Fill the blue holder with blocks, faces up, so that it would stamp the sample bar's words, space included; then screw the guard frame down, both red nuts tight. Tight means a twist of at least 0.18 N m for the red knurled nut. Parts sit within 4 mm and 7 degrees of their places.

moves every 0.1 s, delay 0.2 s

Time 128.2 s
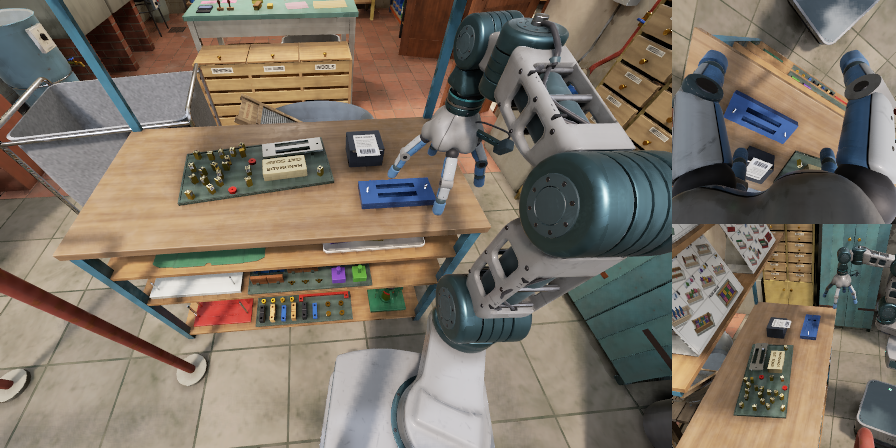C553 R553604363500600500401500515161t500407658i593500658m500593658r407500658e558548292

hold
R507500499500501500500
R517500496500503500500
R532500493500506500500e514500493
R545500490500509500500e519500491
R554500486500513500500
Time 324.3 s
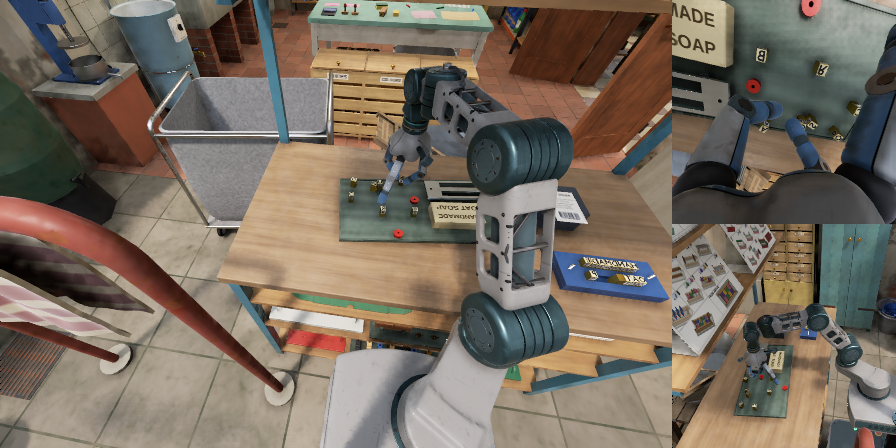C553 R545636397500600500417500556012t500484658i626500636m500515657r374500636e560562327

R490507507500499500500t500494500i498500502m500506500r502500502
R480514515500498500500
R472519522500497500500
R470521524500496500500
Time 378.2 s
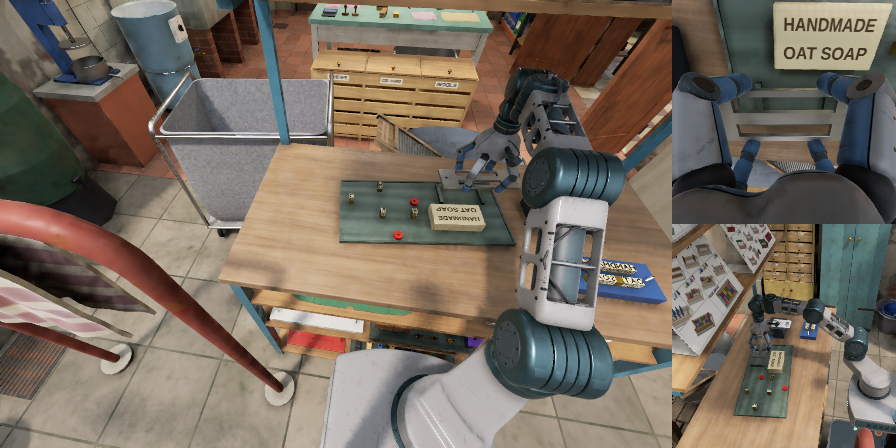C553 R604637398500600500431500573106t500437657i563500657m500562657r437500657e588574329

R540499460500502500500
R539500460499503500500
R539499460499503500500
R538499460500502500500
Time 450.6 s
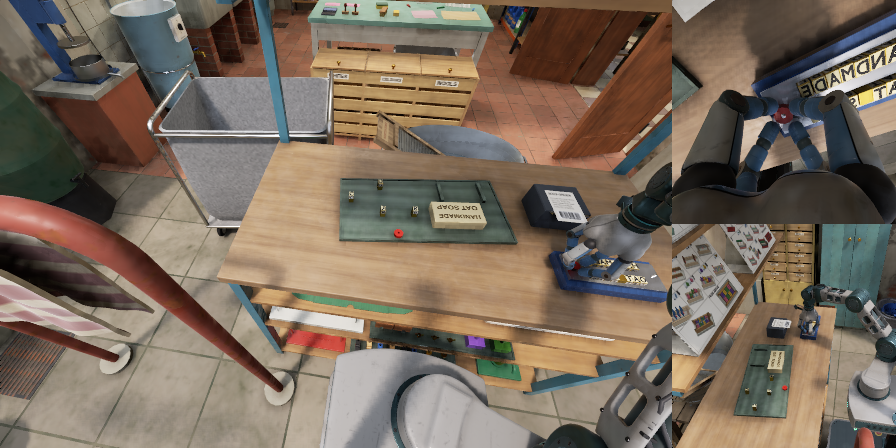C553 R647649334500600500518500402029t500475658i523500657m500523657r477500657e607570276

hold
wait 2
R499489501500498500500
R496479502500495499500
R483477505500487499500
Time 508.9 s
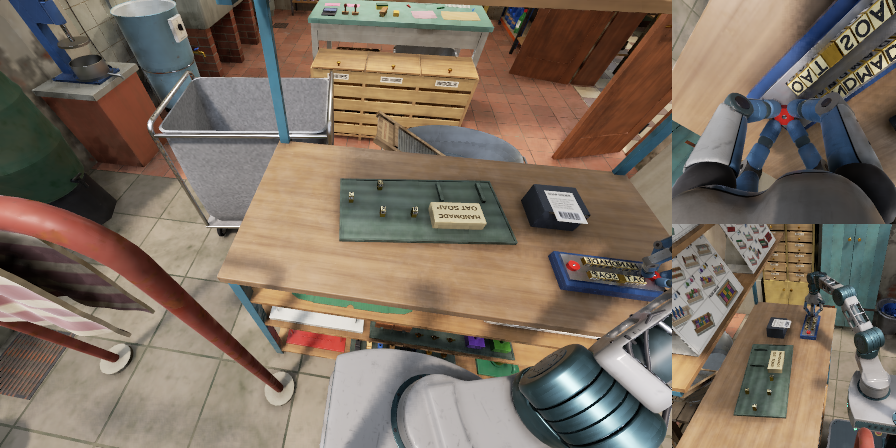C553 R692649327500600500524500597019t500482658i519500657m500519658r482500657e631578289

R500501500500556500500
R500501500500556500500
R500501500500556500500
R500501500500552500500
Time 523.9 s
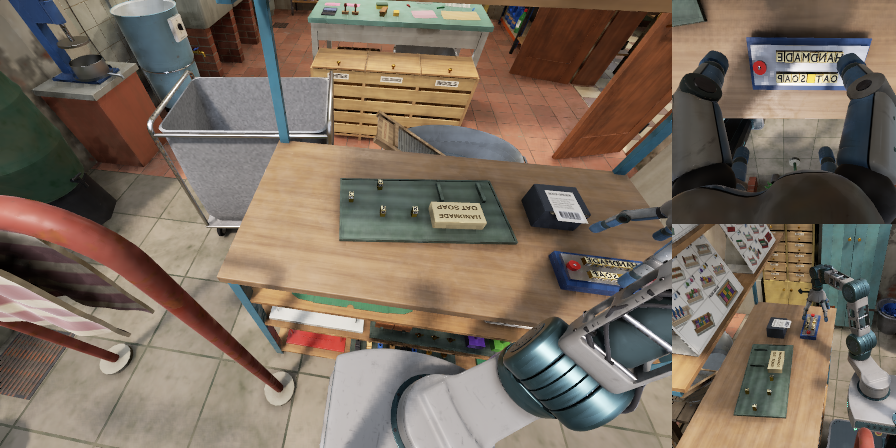C553 R657622323500600500559500420161t500407657i591500658m500591658r409500658e598551282

hold
hold
hold
hold
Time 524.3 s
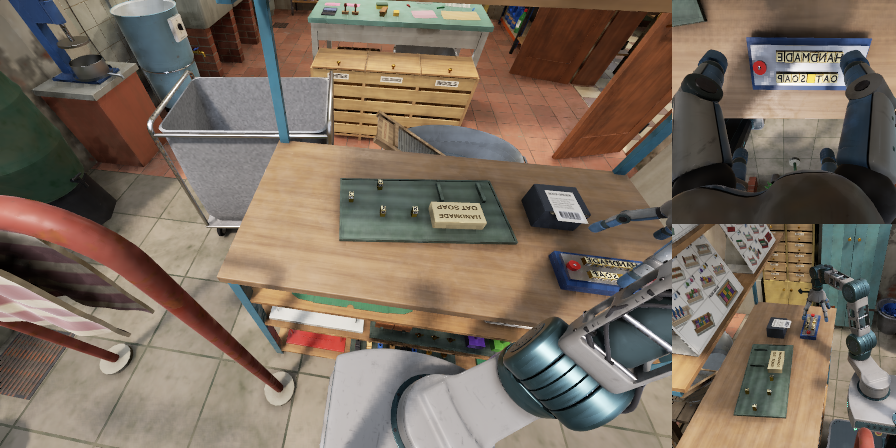C553 R657622323500600500559500420161t500406657i593500657m500593658r407500658e598551282

hold
hold
hold
hold
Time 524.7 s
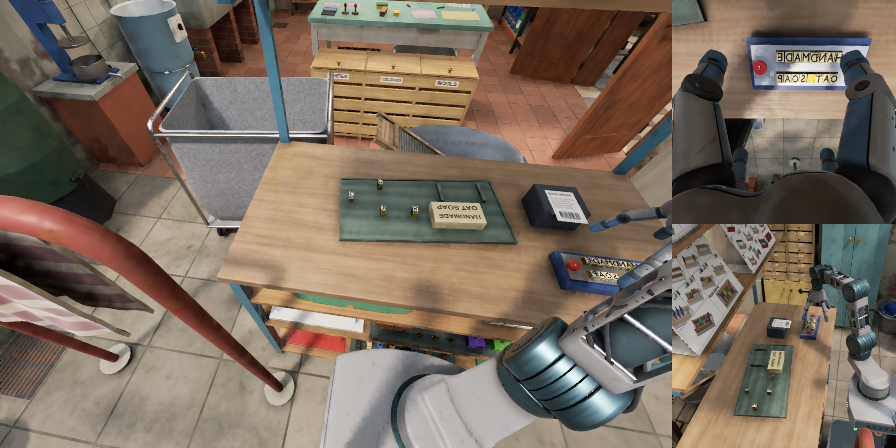C553 R657622323500600500559500420161t500406657i593500657m500593658r407500658e598551282

done
